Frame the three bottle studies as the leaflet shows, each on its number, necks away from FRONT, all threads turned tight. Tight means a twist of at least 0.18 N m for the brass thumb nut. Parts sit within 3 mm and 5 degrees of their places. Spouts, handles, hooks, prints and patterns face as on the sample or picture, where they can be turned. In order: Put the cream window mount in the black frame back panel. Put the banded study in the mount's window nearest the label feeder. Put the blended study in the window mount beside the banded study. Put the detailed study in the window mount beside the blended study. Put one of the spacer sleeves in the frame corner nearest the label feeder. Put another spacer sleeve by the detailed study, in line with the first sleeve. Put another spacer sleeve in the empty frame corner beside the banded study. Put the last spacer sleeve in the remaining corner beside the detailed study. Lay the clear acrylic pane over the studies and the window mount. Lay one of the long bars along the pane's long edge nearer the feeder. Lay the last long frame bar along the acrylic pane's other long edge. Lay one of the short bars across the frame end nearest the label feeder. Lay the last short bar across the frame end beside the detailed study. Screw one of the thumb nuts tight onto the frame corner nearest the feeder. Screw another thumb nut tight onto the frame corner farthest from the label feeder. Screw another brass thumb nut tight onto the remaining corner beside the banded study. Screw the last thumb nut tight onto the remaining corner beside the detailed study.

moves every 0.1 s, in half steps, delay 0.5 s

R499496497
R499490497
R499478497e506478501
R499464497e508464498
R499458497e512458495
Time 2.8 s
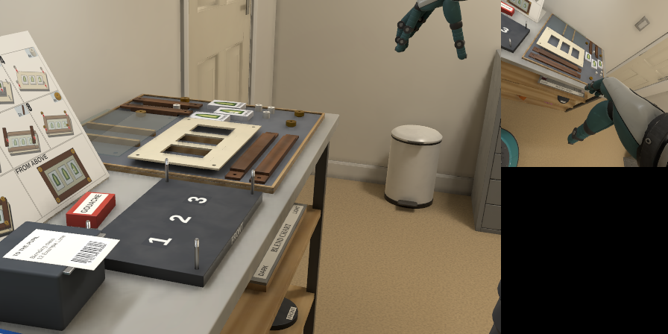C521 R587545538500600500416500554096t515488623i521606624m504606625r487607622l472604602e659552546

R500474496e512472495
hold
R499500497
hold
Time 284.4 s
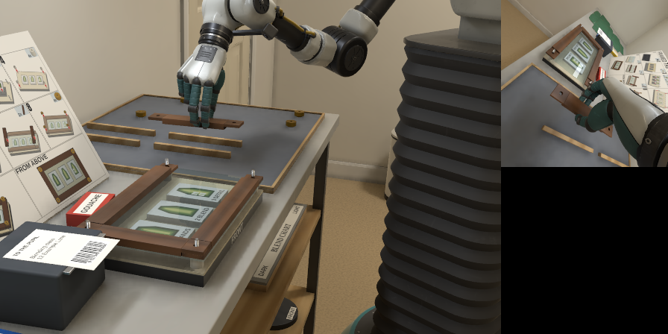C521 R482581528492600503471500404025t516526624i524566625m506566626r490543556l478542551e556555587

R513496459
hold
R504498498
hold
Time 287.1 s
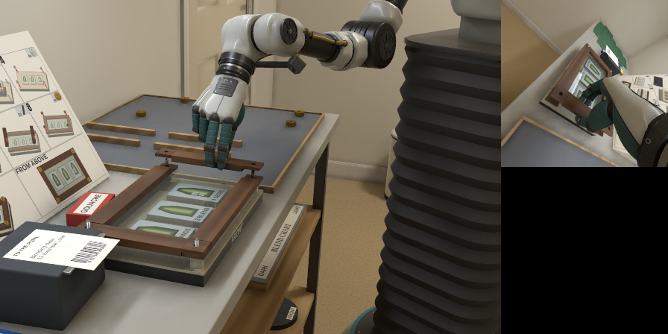C521 R490588498487599500473496404025t515526624i524566625m506566625r490543556l478542551e564548569

R503502499
R503508499
R502512501498500499500
R502512501
R502510501499500497500
R503508499
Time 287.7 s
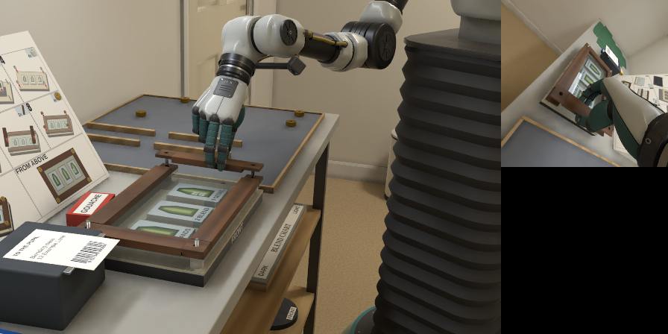C521 R490589498487599500473496404025t515526624i524566625m506566625r490543556l478542551e563548569

R503506502
R503506502500500500500
hold
hold
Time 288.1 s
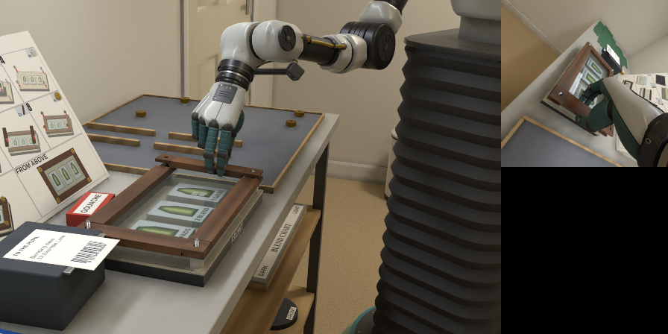C521 R490591498488599499473495404025t515526624i524566625m506565625r490543556l478542551e563549570

hold
hold
hold
R504506500501498498500
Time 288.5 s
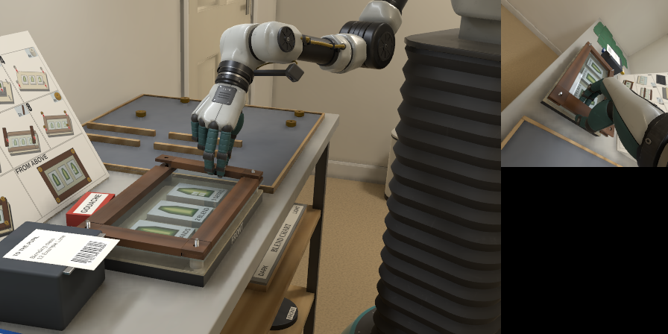C521 R490591498488599498473495404025t515525624i524565625m506565625r490543556l478542551e563549570

R505506499501496498500
R507506500501500498500
R511504502502504501500
R510504499502502501500
R508504498501496498500
R505500499501498498500
R506500501500502500500
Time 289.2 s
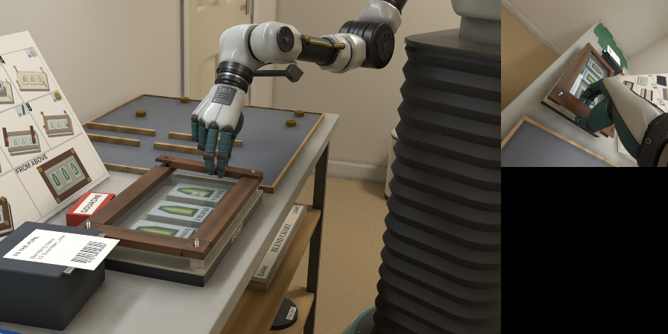C521 R490591497488599497474494404025t515525624i523565625m506565624r490543556l478542551e563548570

R507500500500500500500
R505500499500496500500
R503500499501498498500
R503500502501502498500
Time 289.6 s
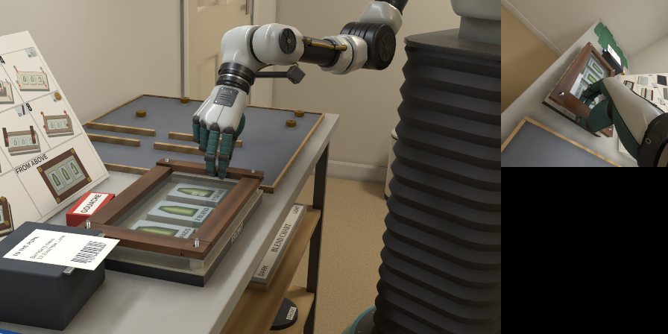C521 R490592497488599498474495404025t515525624i524565625m506565625r490543556l478542551e563549570

hold
R503500499500500500500
hold
hold
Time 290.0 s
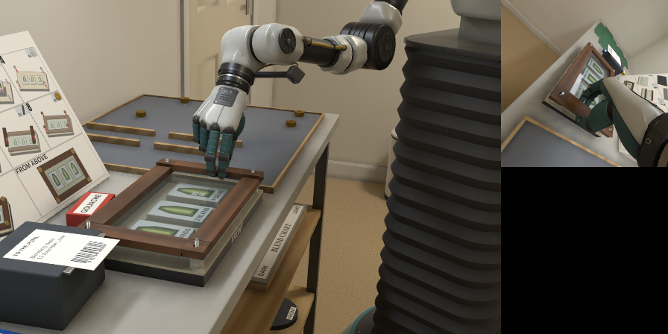C521 R490592497488599498474495404025t515525624i523565625m506565625r490543556l478542551e563549570

hold
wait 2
Rt502518496
hold
hold
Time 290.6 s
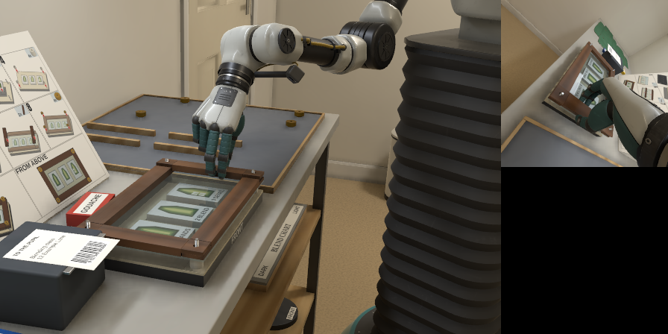C521 R490592497488599498473495404025t515525624i524565625m506565625r490543556l478542551e563549570

R502500504
R502502504502502501500
R502502501
R502498497500500500500
R503494499499496502500
R503496502
R502496501500500500500
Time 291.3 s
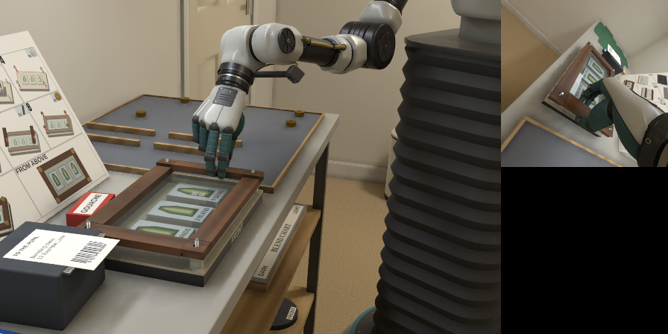C521 R490592498488599498473495404025t515525625i524566625m506565625r490543556l478542551e563549570

R502496497500504500500
R501496498
R502496504500500500500
R501496503500496500500
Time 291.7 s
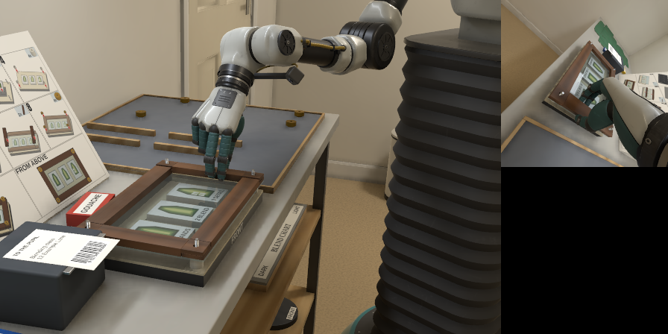C521 R490593497488599498474495404025t515525625i524566625m506565625r490543556l478542551e563549570

R501496498
hold
R504496500500502500500
hold
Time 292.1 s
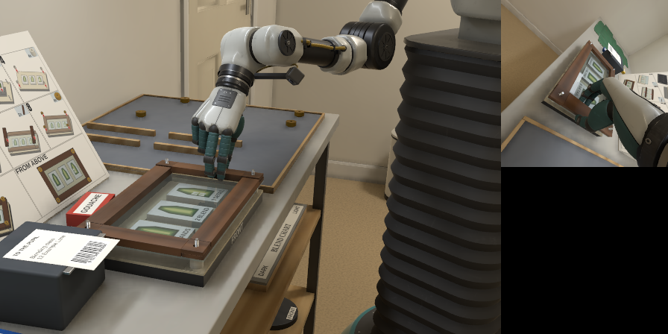C521 R490593497488599498473495404025t515525625i524566625m506565625r490543556l478542551e563549570

R504496500
hold
hold
hold
